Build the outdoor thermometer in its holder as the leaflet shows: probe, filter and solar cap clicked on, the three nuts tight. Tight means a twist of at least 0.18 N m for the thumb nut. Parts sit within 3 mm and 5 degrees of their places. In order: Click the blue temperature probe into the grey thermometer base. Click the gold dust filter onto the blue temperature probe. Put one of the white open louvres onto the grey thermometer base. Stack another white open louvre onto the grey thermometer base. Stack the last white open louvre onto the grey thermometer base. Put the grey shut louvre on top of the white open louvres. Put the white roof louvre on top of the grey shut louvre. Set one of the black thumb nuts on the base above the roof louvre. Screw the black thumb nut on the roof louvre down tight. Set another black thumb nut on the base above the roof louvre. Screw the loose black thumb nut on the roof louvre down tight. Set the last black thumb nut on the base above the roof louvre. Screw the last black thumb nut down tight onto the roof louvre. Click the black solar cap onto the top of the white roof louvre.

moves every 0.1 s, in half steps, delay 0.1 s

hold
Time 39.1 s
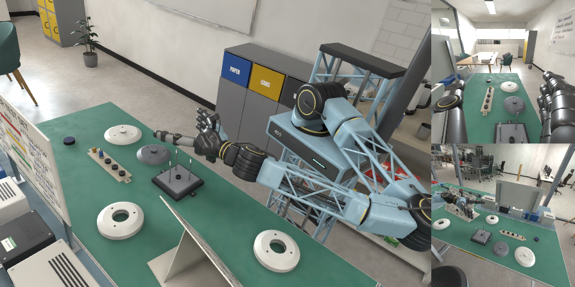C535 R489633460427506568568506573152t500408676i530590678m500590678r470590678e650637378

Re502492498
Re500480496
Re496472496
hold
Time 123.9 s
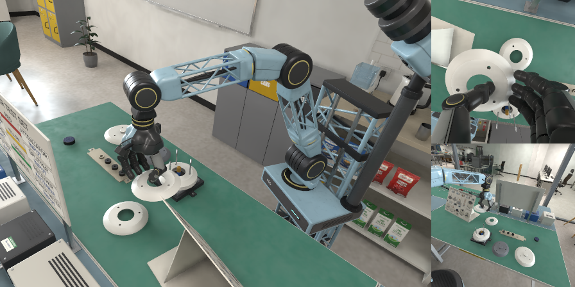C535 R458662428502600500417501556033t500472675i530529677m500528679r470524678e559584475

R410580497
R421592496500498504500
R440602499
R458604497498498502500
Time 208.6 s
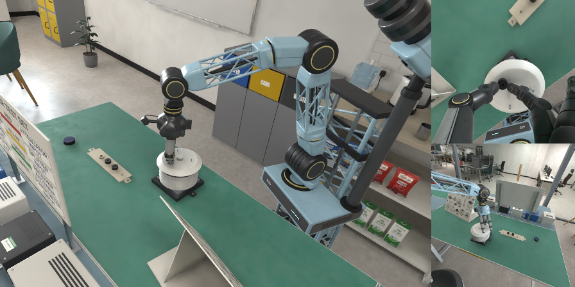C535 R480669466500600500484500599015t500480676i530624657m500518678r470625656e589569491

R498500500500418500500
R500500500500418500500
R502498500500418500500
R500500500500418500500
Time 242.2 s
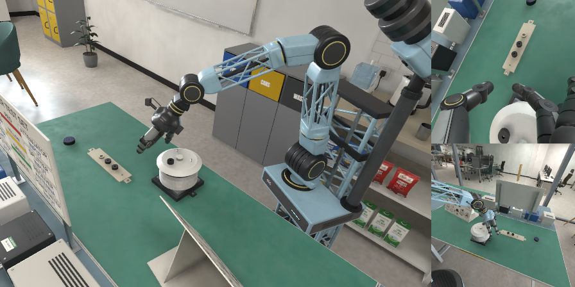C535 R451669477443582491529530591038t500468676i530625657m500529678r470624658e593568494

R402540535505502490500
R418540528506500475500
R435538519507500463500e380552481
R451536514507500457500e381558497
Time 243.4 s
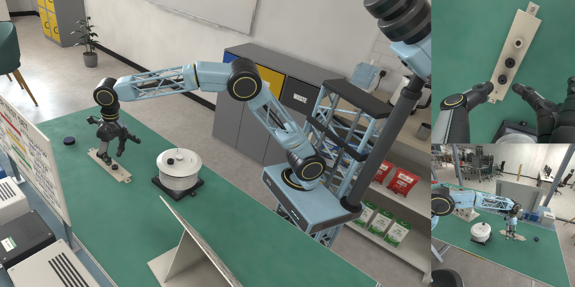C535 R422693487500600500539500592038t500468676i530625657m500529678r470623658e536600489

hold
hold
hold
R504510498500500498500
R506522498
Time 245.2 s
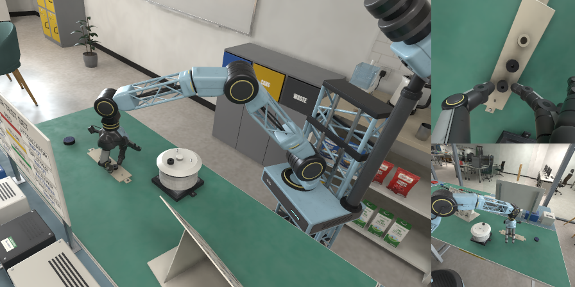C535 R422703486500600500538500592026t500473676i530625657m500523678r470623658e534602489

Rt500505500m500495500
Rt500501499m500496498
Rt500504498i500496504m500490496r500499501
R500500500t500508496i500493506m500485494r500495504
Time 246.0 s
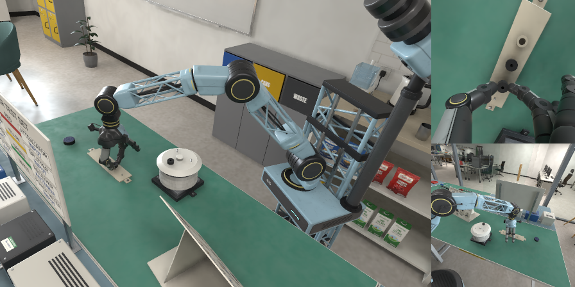C535 R423698487499600500535500594019t500477675i530615665m500519678r470613666e536600489

R514432497500456498500i500492505r500492505
R520440496500436500500i500492505r500492505
R524452494500426500500i500492505r500492505
R526460496502424500500i500492505r500493504
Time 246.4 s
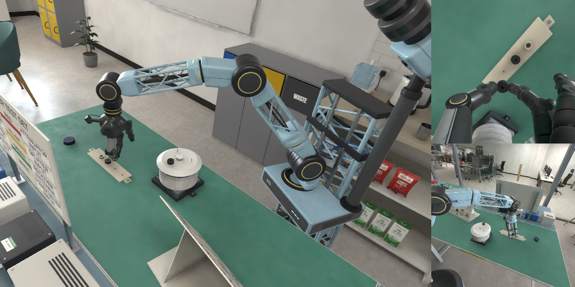C535 R427685486500600500492500600019t500477675i530605671m500519678r470604672e541595493

R528466494500424500500i500493504
R532468494500424498500
R532470494500424498500r500498501
R533476491500424500500e528476526
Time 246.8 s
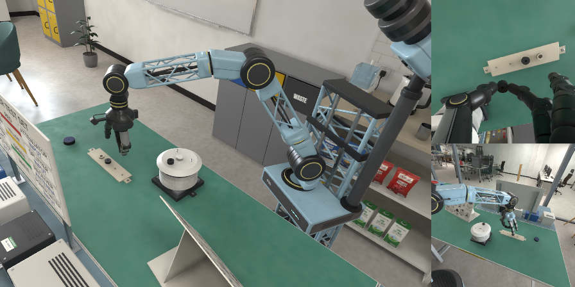C535 R433678484500600500438500579019t500477675i530599675m500519678r470599675e547590496

R538476493500424500500i500498501r500498501
R538476493500424500500
R537480491500424498500
R537482491500424498500
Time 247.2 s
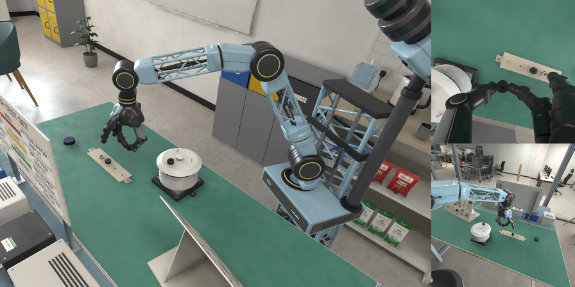C535 R441673482500600500405500531019t500477675i530597676m500519678r470598675e554584501

R540482493500424500500
R539484491500426500500
R539486491502428500500
R537488491502430500500e534482497
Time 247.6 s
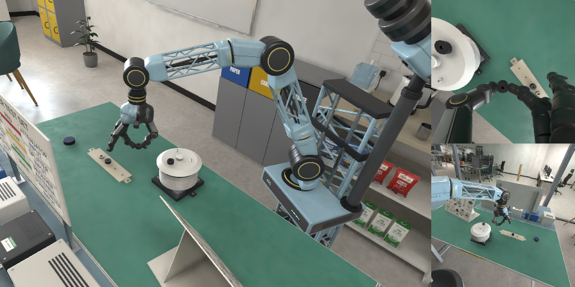C535 R450669480500600500403500475019t500477675i530597676m500519678r470598675e562580504

R538488493500430498500e534484497
R539488491500428498500e532484500
R537490491500428498500e536482493
R539490491500428500500e536484495
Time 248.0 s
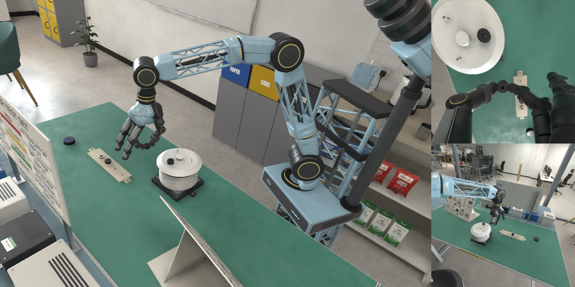C535 R458667479500600500430500428019t500477675i530597676m500519678r470598675e569576503

R539490491500428500500
R540490493502428500500e536486495
R540492493502426500500e538486493
R541494491500424498500
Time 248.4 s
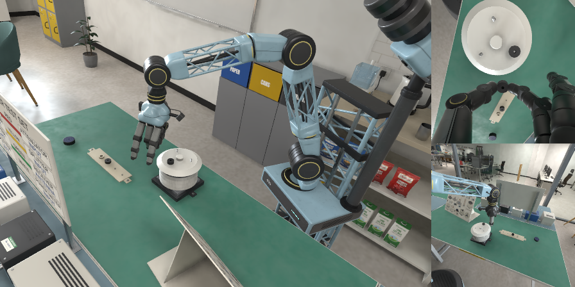C535 R467665477499600500479500402019t500477675i530597676m500519678r470598675e578572502

R541492491500426498500
R541492491500426500500
R541492491500426500500e539486491
R540494493502428500500
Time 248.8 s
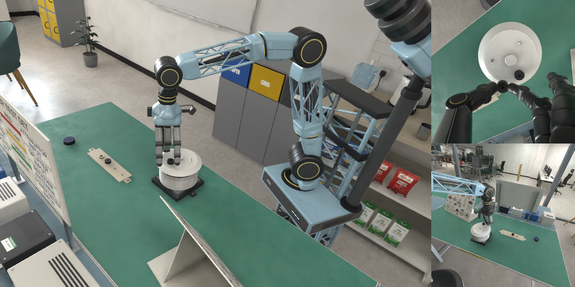C535 R476664475500600500536500407019t500477675i530597676m500519678r470598675e586570502

R539494489502428500500
R541494491500426498500
R541496491500426498500
R541498491500430500500
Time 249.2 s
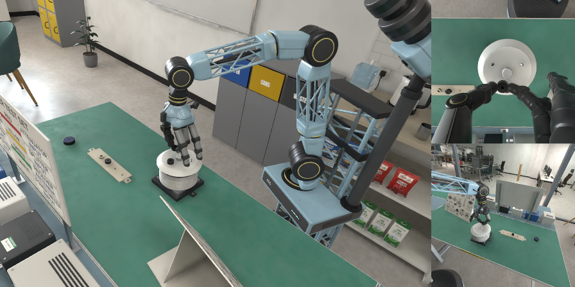C535 R485663473500600500580500440019t500477675i530597676m500519678r470598675e594567502

R543498491500434500500
R549502490500440500500
R553508488500448498500
R543514491500466498500
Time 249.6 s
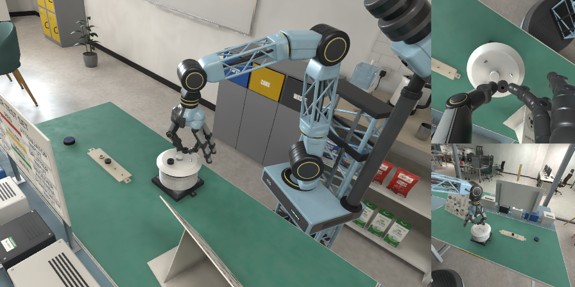C535 R496663471500600500598500482019t500477675i530597676m500519678r470598675e604566501

R524518494500486500500
R510514499500496500500
hold
hold
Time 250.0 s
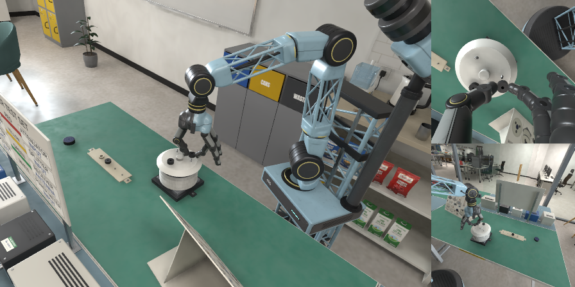C535 R499666470500600500599500489019t500477675i530597676m500519678r470598675e606565501

hold
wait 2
R498502504
R499504508
R499504508502500500500
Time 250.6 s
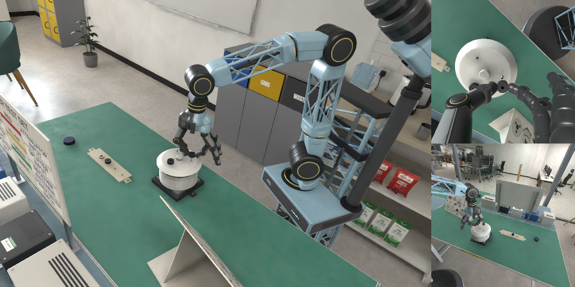C535 R499666470500600500599500489019t500477675i530597676m500519678r470598675e606565501

R498506506
R498508504
R500510504
R500510502
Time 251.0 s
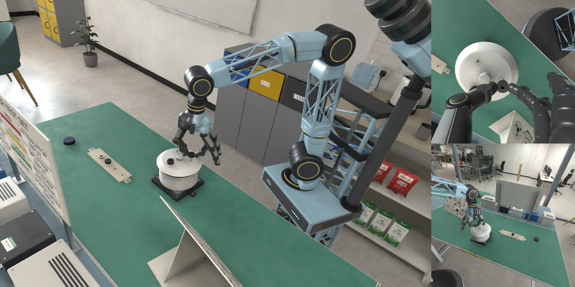C535 R498668472500600501599500489019t500477675i530597676m500519678r470598675e605566501

R500510502
R500510500
R500510500
R500510500
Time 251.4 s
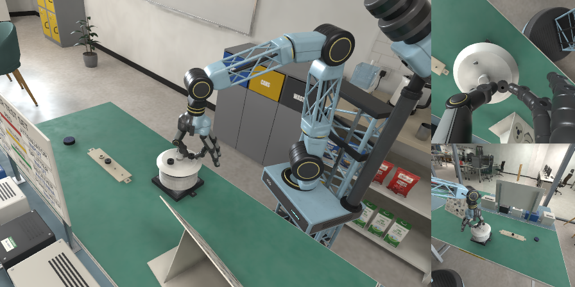C535 R499670472500600501599500489019t500477675i530597676m500519678r470598675e605566501

R500508500
R500506500
R500504500
hold
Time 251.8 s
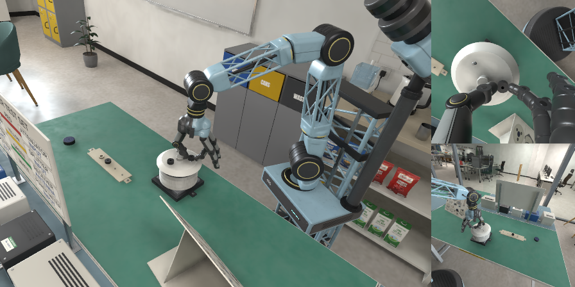C535 R499672472500600501599500489019t500477675i530597676m500519678r470598675e604566501

hold
R500500500500534500500
R500500500500568500500
R500500500500580502500
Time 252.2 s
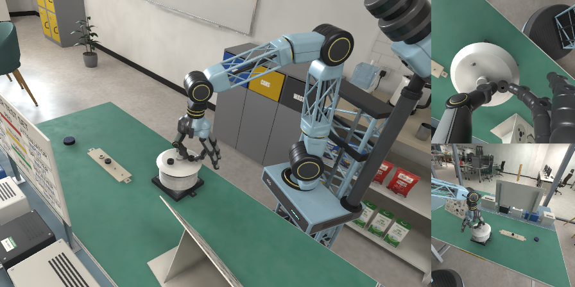C535 R499672472500600501596500472019t500477675i530597676m500519678r470598675e604566501

R500500502500582502500
R500500502498582500500
R500500502498580500500
R500500502500580500500
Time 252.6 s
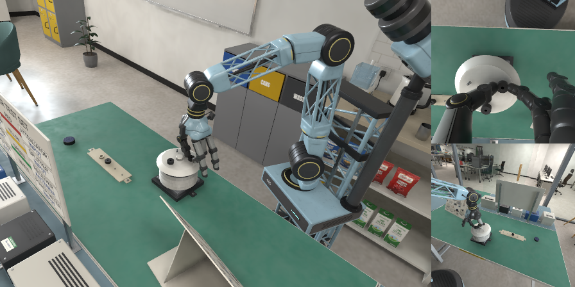C535 R498672472500600500561500421017t500478675i530597676m500518678r470598675e605566501

R500500502500582500500
R500500502500582500500
R502500502500580500500
R502500500500580500500
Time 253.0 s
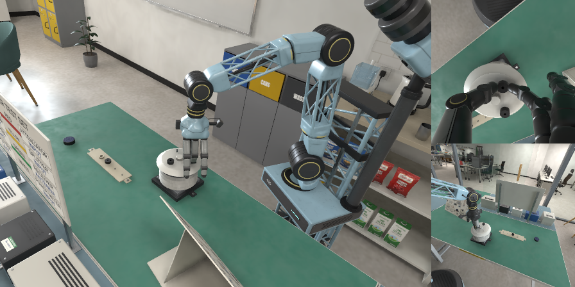C535 R498672472500600500504500400019t500477675i530597676m500519678r470598675e604566501

R502500502500582500500
R502500502500582500500
R502500500500580500500
R502500500500580500500
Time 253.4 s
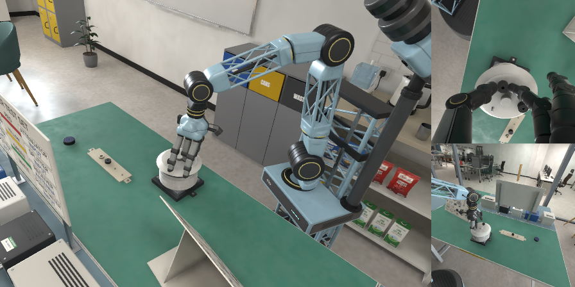C535 R498672472500600501445500417019t500477675i530597676m500519678r470598675e604566501

R502500500500580500500
R502500500498582500500
R504500500498582500500
R504500500500580500500
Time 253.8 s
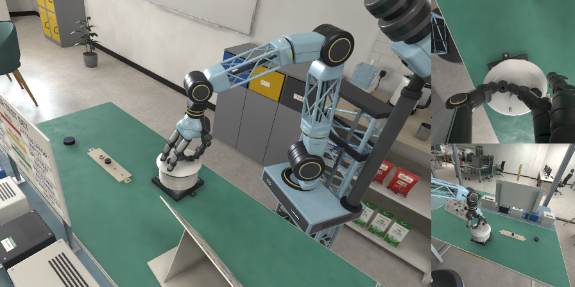C535 R498672472500600500407500464019t500477675i530597676m500519678r470598675e605566501

R502502500500580500500
R502502500500580500500
R502500500500580500500
R502500500500582500500
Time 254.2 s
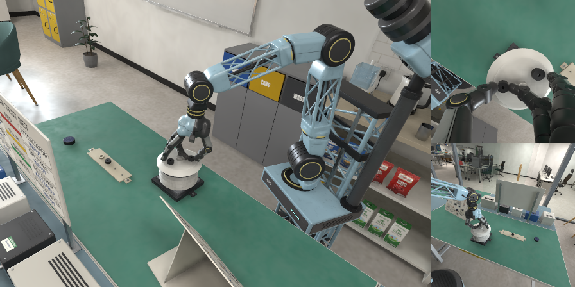C535 R498672472500600501403500525019t500478675i530597676m500520678r470598675e605566500

R502500500500582500500
R502502500498580500500
R502502500498580500500
R502500498500580500500
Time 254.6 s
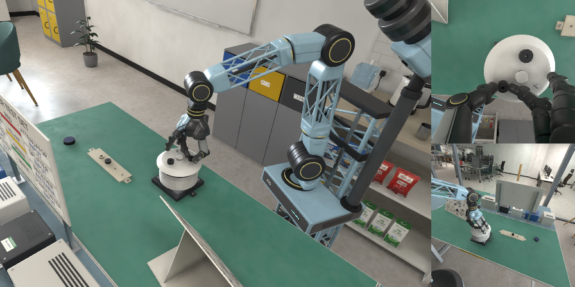C535 R499672472500600500436500577019t500478675i530597676m500520678r470598675e605566500

R500502498500582500500
R500502500500582500500
R500500500500580500500
R500500498500580500500
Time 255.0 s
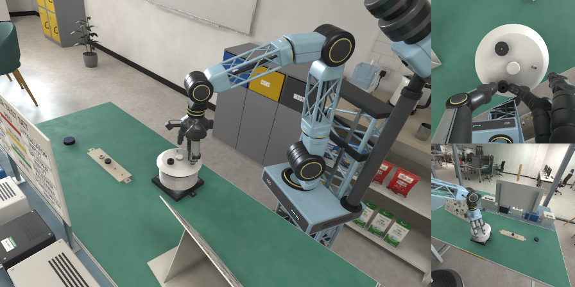C535 R499672472500600501493499600019t500478675i530597676m500520678r470598675e605566500

R500502500498580500500
R500502500498580500500
R500500500500582500500
R500500500500580500500
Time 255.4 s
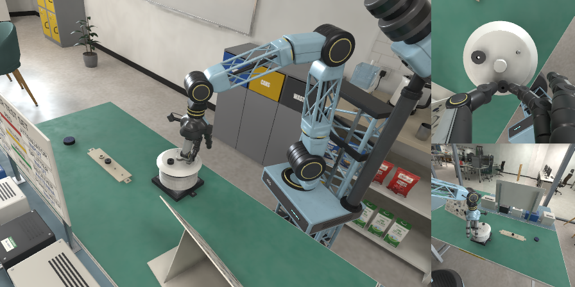C535 R499672472500600500552500586019t500477675i530597676m500519678r470598675e605566500

R500502500500554500500
hold
hold
R500500500m500487496r500499500
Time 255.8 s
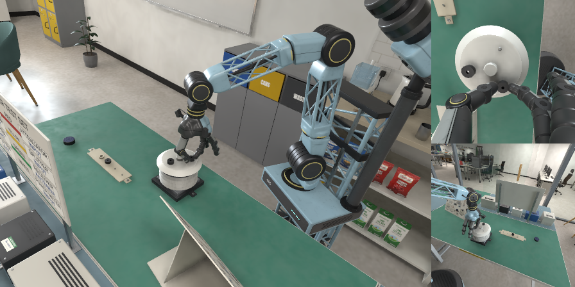C535 R499672472500600500576500565019t500477675i530597676m500519678r470598675e605566500

R500498500t500503499m500495499
R500492500t500499500m500501500r500501500
R500486500r500501500
R500482500t500499500
R500484500m500501500
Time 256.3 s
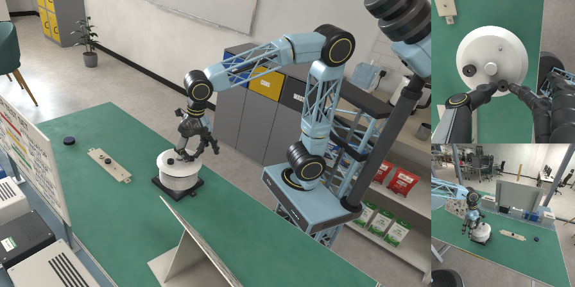C535 R499670472500600500576500565021t500476675i530597676m500521678r470598675e605566500

R500492500t500497500i500511494m500504500r500511494
Rt500498500i500516490r500518488
Rt500498500i500516490r500519487
Ri500515490r500516488
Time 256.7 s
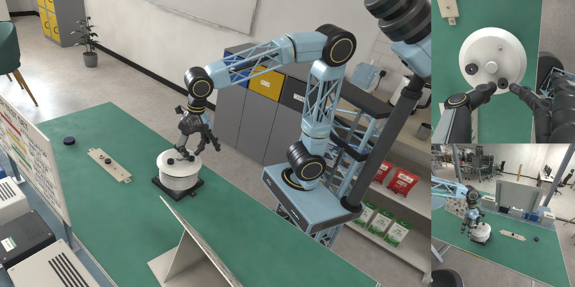C535 R499669472500600500576500565026t500474675i530608669m500524678r470610668e606566500

R500500500500496500500t500501500i500514489m500498500r500512491
R500500500500468500500t500504500m500495500
R500500502500436500500
R502500502500422500500t500504500m500496500
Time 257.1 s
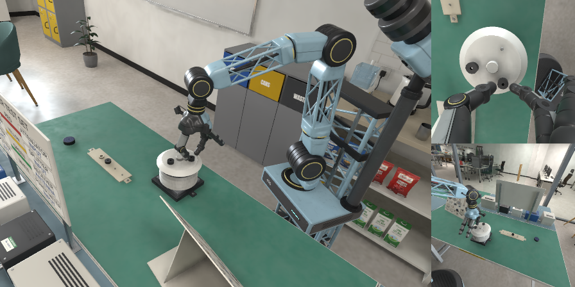C535 R499669472500600500563500577022t500476675i530623658m500522678r470624658e606566500

R500500502500420500500t500502500m500496499
R500500500500422500500t500499500m500499500
R498500500500422500500t500501500m500498499
R500498500500422500500t500507498i500496504m500489496r500499501
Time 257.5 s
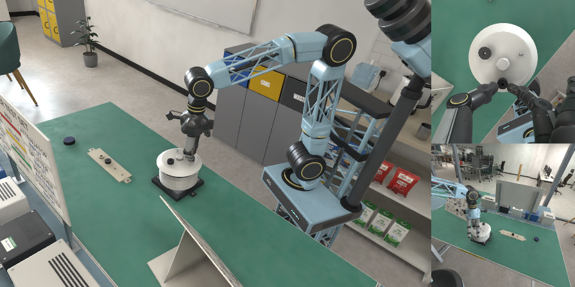C535 R499669472500600500508500600017t500478675i530625657m500518678r470623658e606566500

R500500500500422500500t500502500i500501500m500501500r500501499
R500500500500420500500t500504499i500498501m500495499r500500499
R498500500500420500500t500498501i500501499m500506502r500502498
R498500500502422500500i500502498r500503497
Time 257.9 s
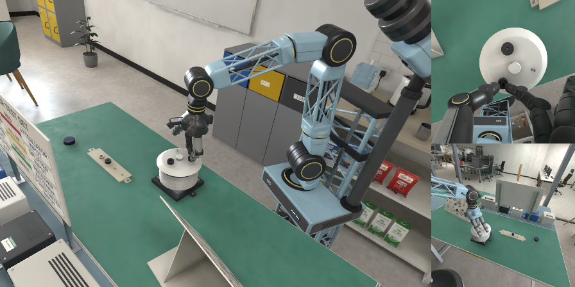C535 R498669472500600500449500586009t500481675i530622660m500514676r470621660e606566500

R500500500502422500500i500503497r500503497
R500500500500422500500i500504496m500502501r500505496
R500500500500422500500i500504496
R500500498500420500500
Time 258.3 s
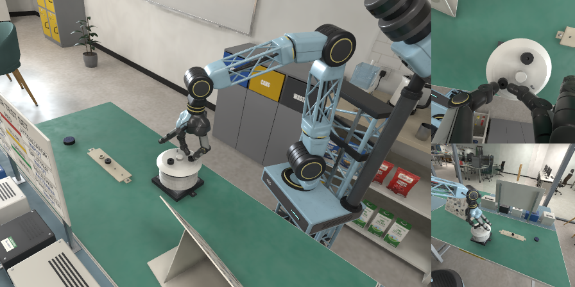C535 R498669472500600500410500543015t500480675i530621660m500518678r470622660e606566500

R500498498500420500500r500503497
R500498500500422500500
R500500500500422500500
R500500500502422500500r500503497
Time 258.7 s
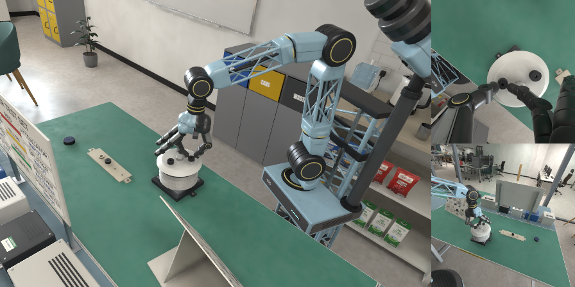C535 R498668472500600500401500483015t500480675i530621660m500519678r470622659e606566500

R500500500502422500500
R502500500500422498500
R502500500500422498500
R500500500500420500500
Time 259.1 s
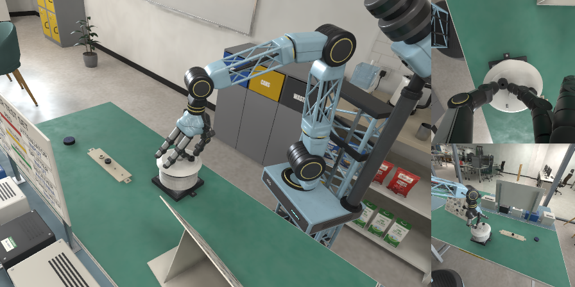C535 R499668472500600500428500430015t500480675i530621660m500519678r470622659e606566500

R500500500500420500500
R500500500500422500500
R500500500502422500500
R502500500502422500500
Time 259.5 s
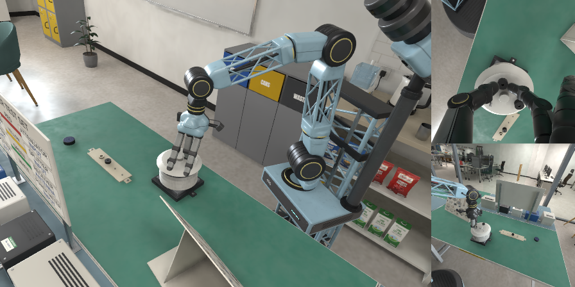C535 R498669472500600500481500402015t500480675i530621660m500519678r470622659e606566500

R502500500500422500500
R500500500500422500500
R500500500500420500500
R500500500500420500500
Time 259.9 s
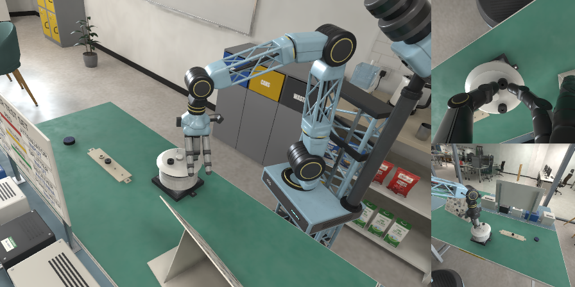C535 R499668472500600500540500408015t500480675i530621660m500519678r470622659e606565500

R502500502500422500500
R502500502502422500500
R500500500502422500500
R500500500500422500500
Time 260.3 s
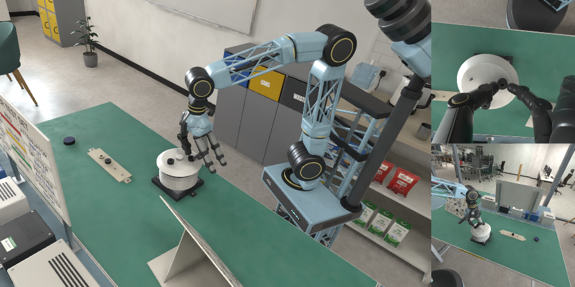C535 R499669472500600501585500448015t500480675i530621660m500519678r470622659e606565500

R500500502500422500500
R500504502500442500500
R500512500500474500500
R500512500500516500500
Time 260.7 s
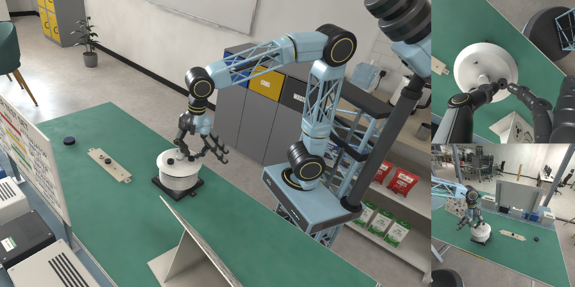C535 R499669472500600500600500494015t500480675i530621660m500519678r470622659e606565501

R500506500500554500500
R500504500500576500500
R500504500500582500500t500499501
R500502500500582500500
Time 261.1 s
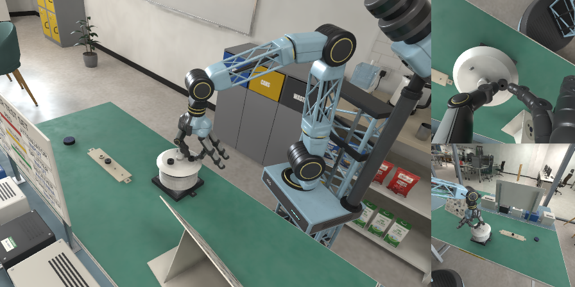C535 R499670472499600500589501455015t500480675i530621660m500519678r470622659e606565500

R500502500500580498500
R500504500498580498500
R500504500498582500500
R500504500500582500500
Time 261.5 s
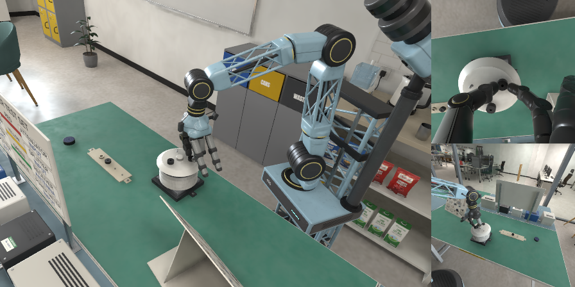C535 R499670472500600500548500412016t500480676i530621660m500519678r470622659e605566500

R500504500500580500500t500499501
R500504500500580500500
R502504500500582500500
R500504500498582498500
